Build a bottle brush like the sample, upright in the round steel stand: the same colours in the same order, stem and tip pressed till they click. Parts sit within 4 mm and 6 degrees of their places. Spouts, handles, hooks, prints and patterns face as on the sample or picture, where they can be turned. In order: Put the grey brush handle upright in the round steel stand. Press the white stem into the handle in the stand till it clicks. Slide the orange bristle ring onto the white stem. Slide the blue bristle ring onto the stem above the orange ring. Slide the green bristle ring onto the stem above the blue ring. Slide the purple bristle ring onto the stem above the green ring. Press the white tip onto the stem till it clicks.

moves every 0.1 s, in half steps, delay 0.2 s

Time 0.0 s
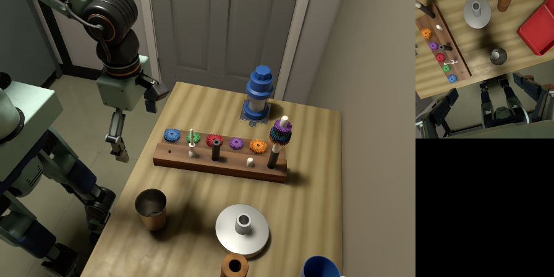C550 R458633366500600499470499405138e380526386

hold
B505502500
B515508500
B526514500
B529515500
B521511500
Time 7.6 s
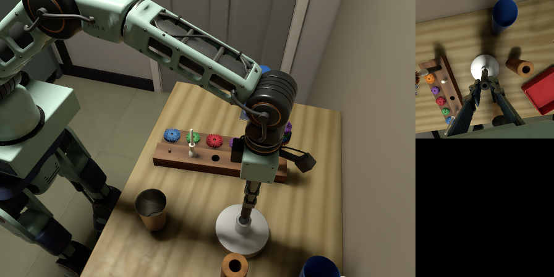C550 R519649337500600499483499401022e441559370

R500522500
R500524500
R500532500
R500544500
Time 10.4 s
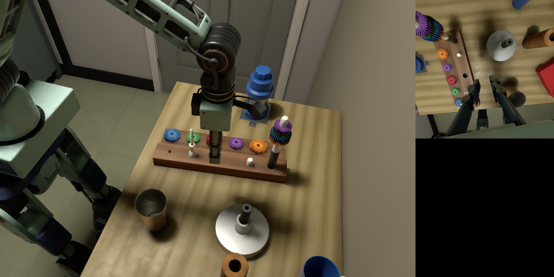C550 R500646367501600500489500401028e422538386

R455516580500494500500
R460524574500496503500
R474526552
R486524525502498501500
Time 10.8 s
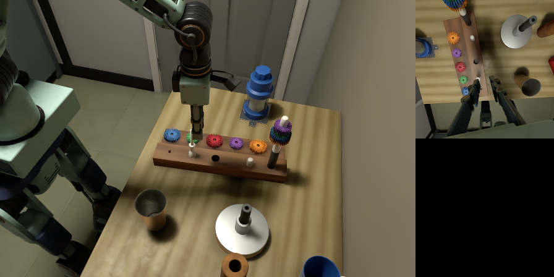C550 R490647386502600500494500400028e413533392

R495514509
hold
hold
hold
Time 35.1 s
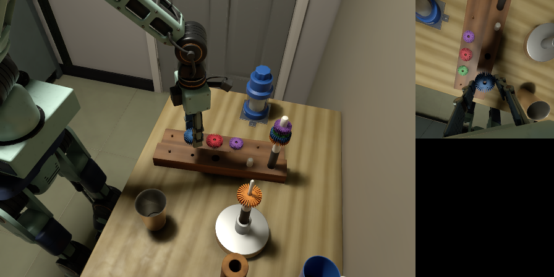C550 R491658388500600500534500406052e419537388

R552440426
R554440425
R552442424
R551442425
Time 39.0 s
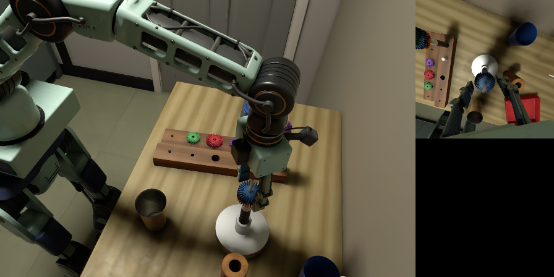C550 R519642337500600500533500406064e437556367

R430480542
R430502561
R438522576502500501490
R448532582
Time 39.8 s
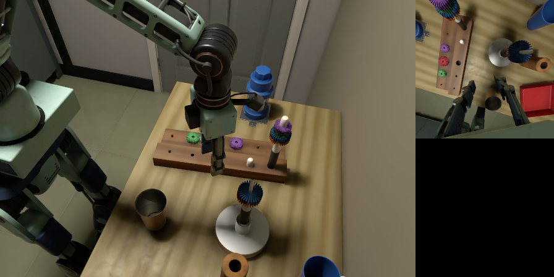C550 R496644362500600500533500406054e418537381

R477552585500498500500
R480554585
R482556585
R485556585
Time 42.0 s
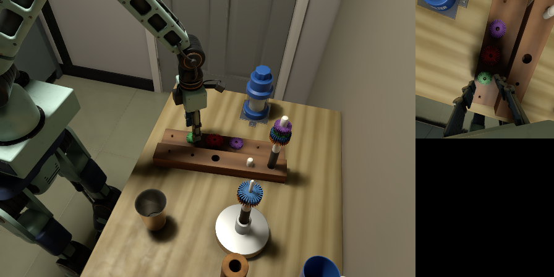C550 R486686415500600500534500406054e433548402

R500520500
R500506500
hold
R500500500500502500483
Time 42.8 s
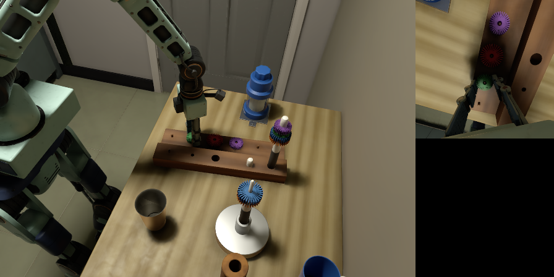C550 R486691415500600500533500406042e435550403

hold
R500486500
R501470498
R505458488
R512452474
R522442453
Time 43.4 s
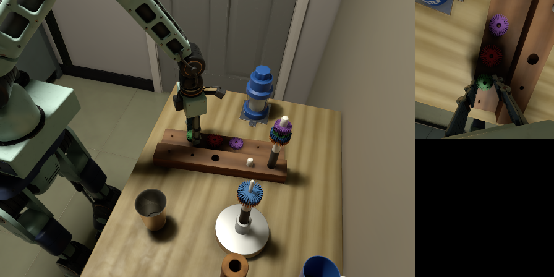C550 R486688415501600500534500406042e433549402

R531436437
R531436429
R534436426
R534434426
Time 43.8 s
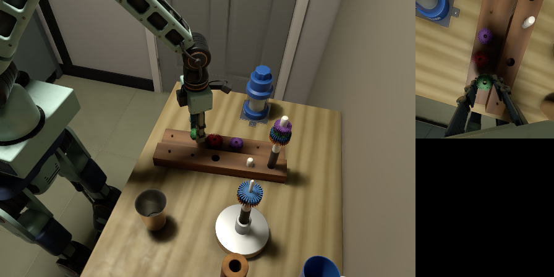C550 R491676406501600500534500406042e429544396

R534436426
R535438425
R537438426
R535438425
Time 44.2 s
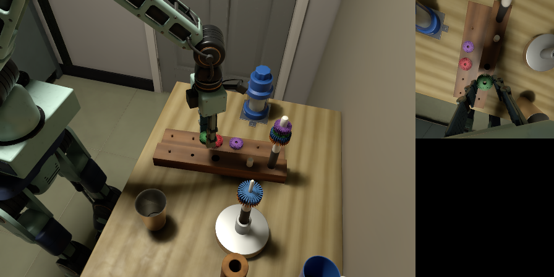C550 R499660388500600501533500406042e425541387

R534440426500498500500
R534440426
R536440428
R536440428
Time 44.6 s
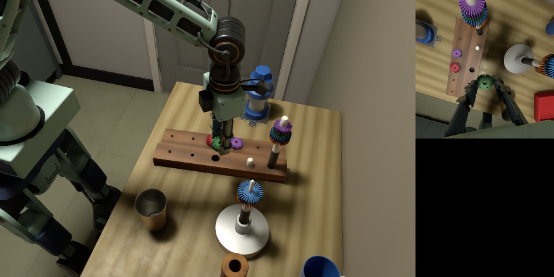C550 R506647373500600501534501406042e426542382

R535440425
R534444426
R532448432
R525460450
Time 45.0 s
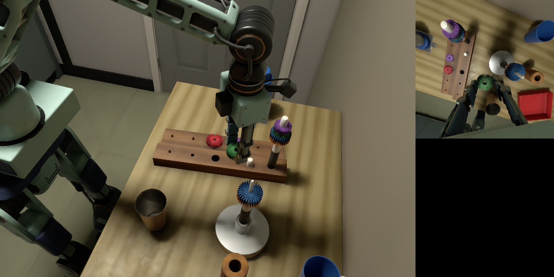C550 R513634357500600501534501406042e430546376

R516474469
R507488485
hold
hold
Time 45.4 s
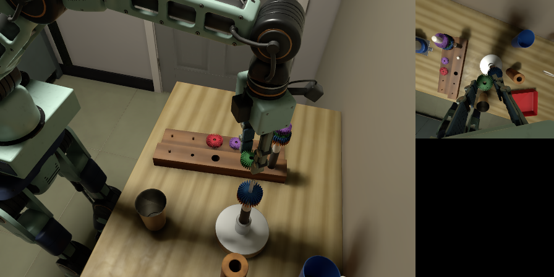C550 R519625345500600501534501406042e435552371

hold
hold
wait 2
R500502487
R501504474
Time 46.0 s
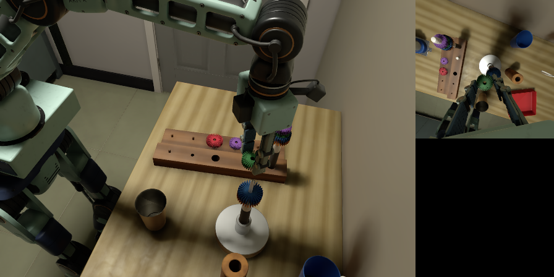C550 R519624345500600500534500406042e435552370

R502510464
R501516462
R502518476
R501520493498500499500
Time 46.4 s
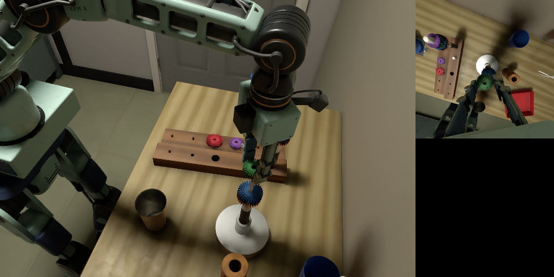C550 R519626339500600501534501406042e436554368

R499524502
R499526502
R500538500
R501546498
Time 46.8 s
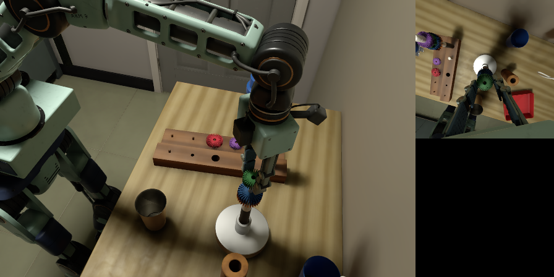C550 R519631337500600500534500406042e436555367

R500538500
R500522500
R500508500
hold
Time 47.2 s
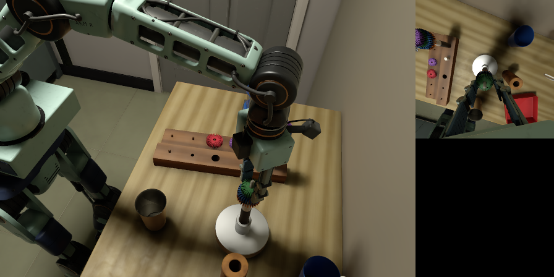C550 R519639337500600500534500406042e437556366

hold
R500500500500500500512
hold
hold
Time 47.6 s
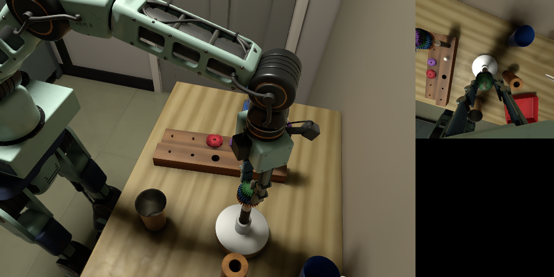C550 R519639337500600500534500406042e437556366

hold
R500498500
R500486500
R500468503
R504448517
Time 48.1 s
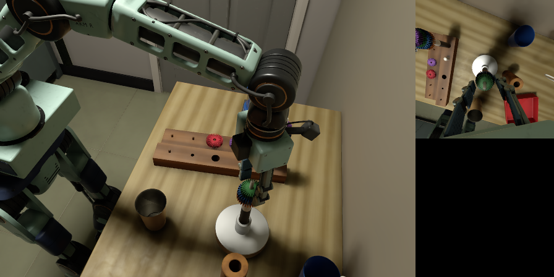C550 R519639337500600500534500406054e437556366

R508440536
R511460564
R514490585
R514520594
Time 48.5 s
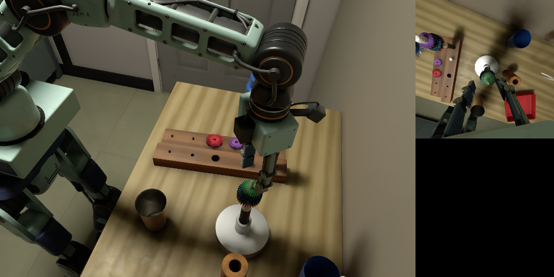C550 R520629340501600500534500406054e436554368

R511540591502500501500
R507550587
R504556585e507498541
R502560581
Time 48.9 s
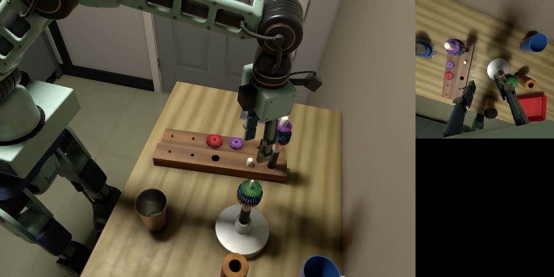C550 R523632360500600500534500406054e437553377

R500564579
R499566575
R497568574
R496572573
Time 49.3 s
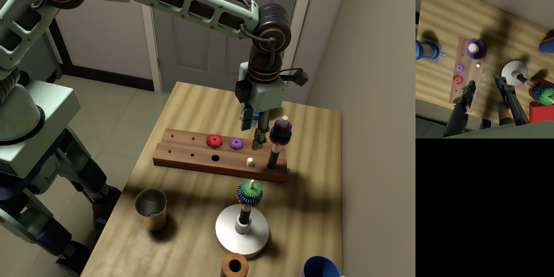C550 R524647380500600500534500406054e439553387

R495574570
R494576569
R492576564
R490578560
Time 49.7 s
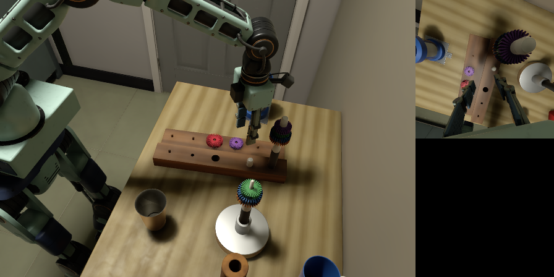C550 R523663396500600500534500406054e443558393

R491574550500500500500
R493556533
R496536517
R499516507
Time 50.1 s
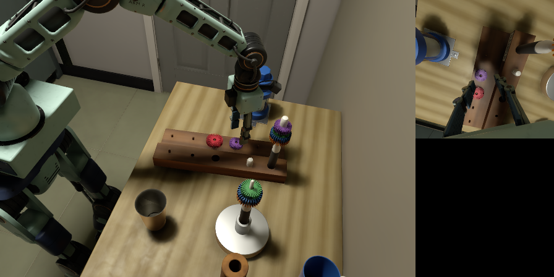C550 R521678408500600500534500406054e446563398

hold
R500500500
hold
hold
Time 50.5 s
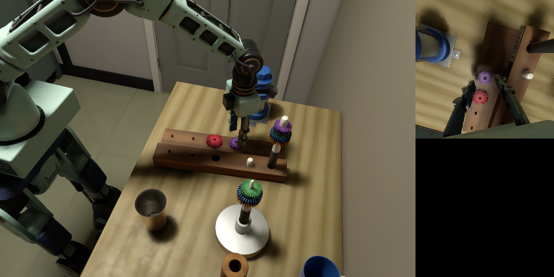C550 R520683410500600500534500406054e448565400

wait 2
R501516498
R503532500500502500500
R503538500
R500532500
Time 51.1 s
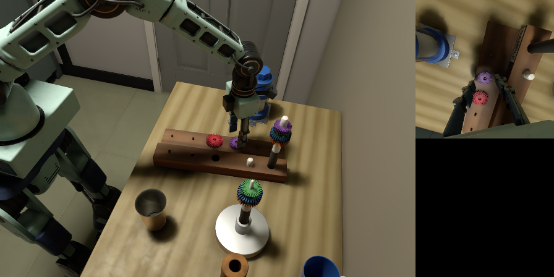C550 R520686410500600500534500406054e448565399

R500520500
hold
hold
R498500499500500500483
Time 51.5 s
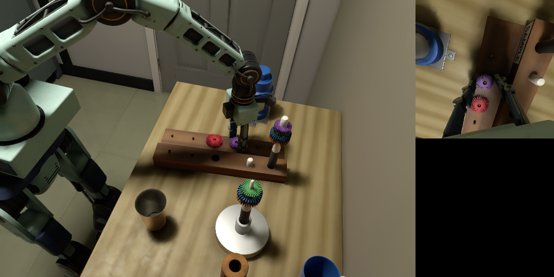C550 R521691410500600500533500406054e450569400

hold
R500500500
hold
hold
hold
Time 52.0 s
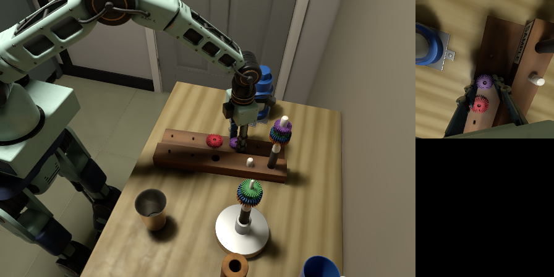C550 R521691410500600500533500406043e450569400

R500500500500500500493
R500500500500500500504
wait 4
R500484500
R500468497
R499454486
R500446469
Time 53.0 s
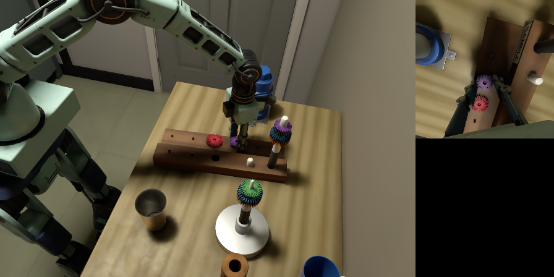C550 R521689410500600500533500406043e450569400

R502436449
R501428435
R500426426
R498428425
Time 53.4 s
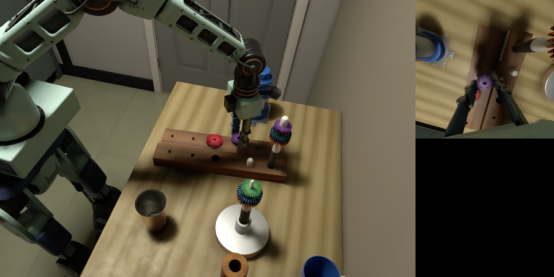C550 R521676401500600500533500406043e446562396

R501428425
R501430425
R501430422
R501430422
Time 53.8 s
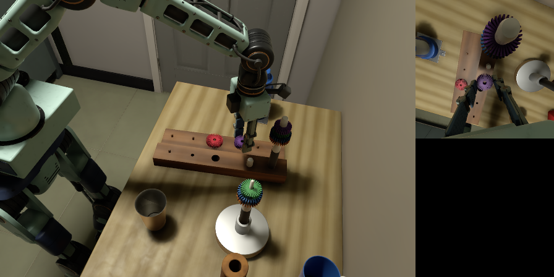C550 R521658383500600501533501406043e440554386

R501432422
R502432420
R501432419
R501434422
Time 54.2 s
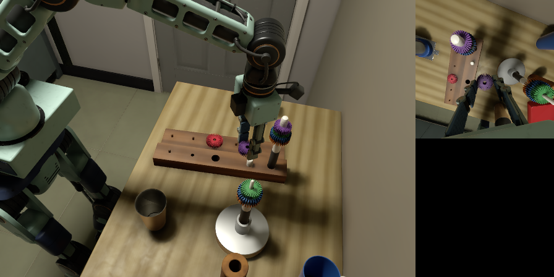C550 R521644367500600501533501406043e437552381

R501436425
R500442429
R500456445
R500474466
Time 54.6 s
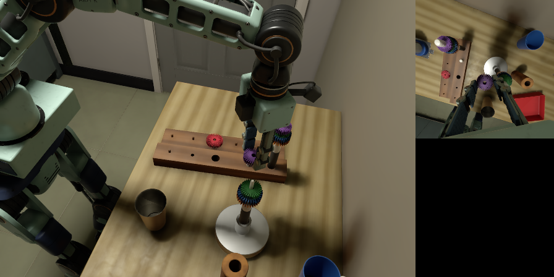C550 R521628348500600501533501406043e437553372

R500488484498498499500
R501496496
hold
hold
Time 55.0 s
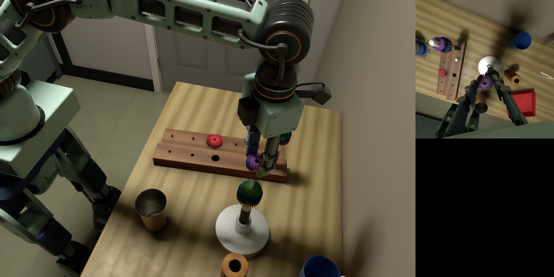C550 R521625343500600500534500406043e437554370

hold
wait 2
R496502486
R492504472
R490512468
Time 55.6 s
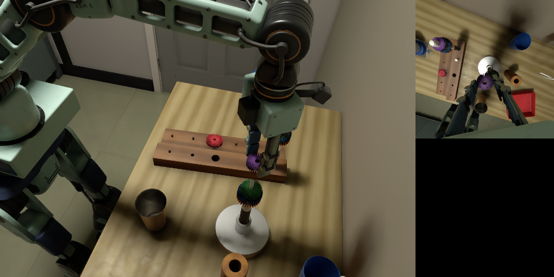C550 R521625343500600500534500406043e437554370

R492518472
R495522485
R498524493
R500528500
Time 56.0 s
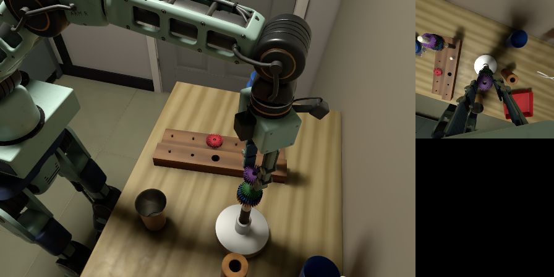C550 R519627337500600500534500406043e436555367

R500534500
R500530500
R500522500
R500512500
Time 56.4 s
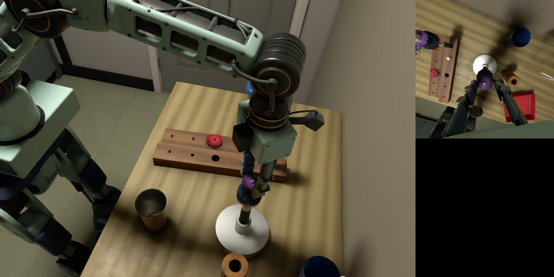C550 R519634337500600500534500406043e437555367

hold
hold
R500502500500500500511
hold
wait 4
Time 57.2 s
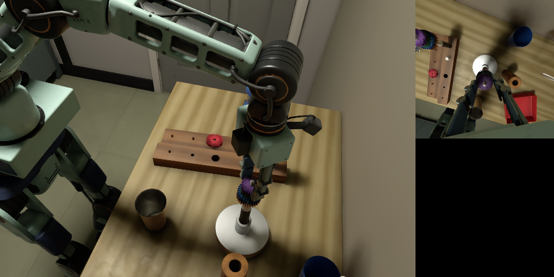C550 R519636337501600500534500406043e437555366

hold
hold
R500498500
R502484501
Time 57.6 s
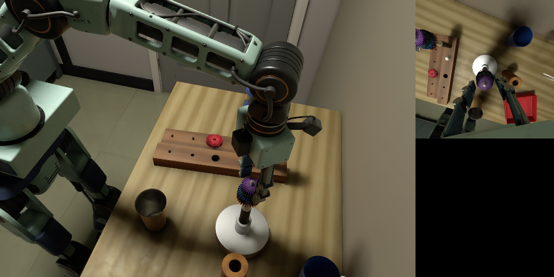C550 R519636337500600500534500406054e437555367

R506470508
R521466534
R533474560500500500479
R533502581
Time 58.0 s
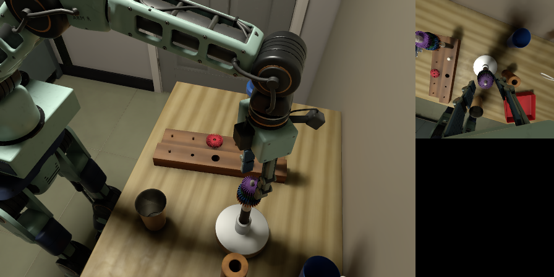C550 R520632338501600500534500406054e437555367

R525530587500502500500
R517550588501506498500
R511560583501510496500
R505568578502518491500
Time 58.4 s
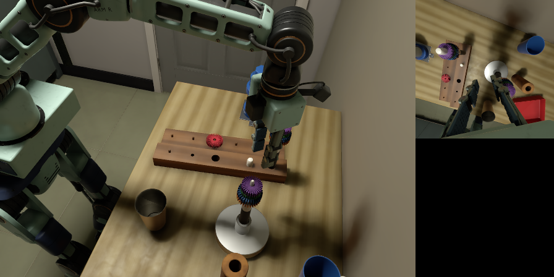C550 R527634356501600500533500405033e440557374

R501574572503526487500
R498578567505530485500
R498580561503530484500
R497584553502528486500e497496540
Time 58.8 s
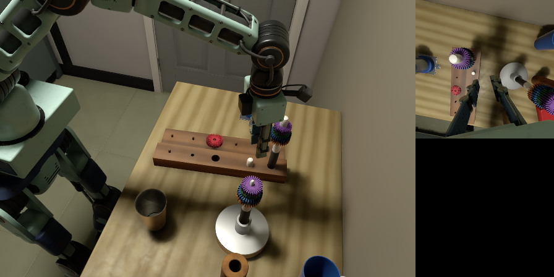C550 R528652375509600501515500401033e439553383

R496582544500524487500
R498564527501516490500
R498542511500510494500
R499520502
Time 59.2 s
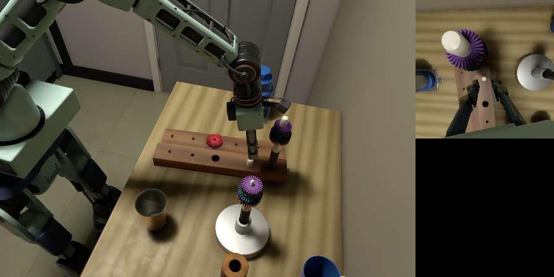C550 R527668384518598500498500400033e439553389

R502506501
hold
hold
hold
hold
